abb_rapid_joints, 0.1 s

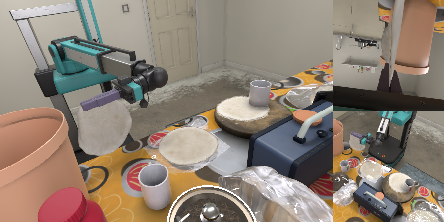R joints -21 84 180 -87 -104 -83, 733 -19 994, 12 -99 -2, 99 12 0, 2. Torso joints 552. Camera 1330 -21 1246, -79 35 -50, 47 87 -12
MoveAbsJ [-20.7,84.1,179.8,-87.3,-103.7,-83.4], vmax, fine, tool0;
g_MoveTo 1.8;
Set_torso [551.5];

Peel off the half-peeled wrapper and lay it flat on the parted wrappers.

MoveAbsJ [-21.6,84.3,177.2,-87.7,-103.1,-84.1], vmax, fine, tool0;
g_MoveTo 1.0;
